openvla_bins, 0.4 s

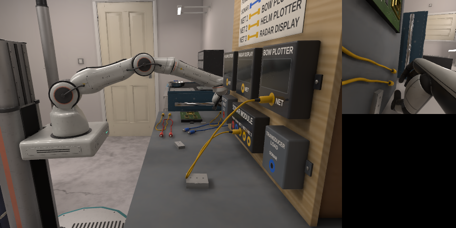R 370 -32 1365, 73 49 49, -45 -19 87, 14, tips 24 42 154, 25 92 156, 9 61 105, -14 57 94, -31 56 84. Base. Camera 1175, -1 -97 -23

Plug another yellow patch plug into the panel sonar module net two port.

129 129 129 128 127 128 26 128 128 128 128 128 128 128 128 128 128 128 128 128 128 128 128 128 128
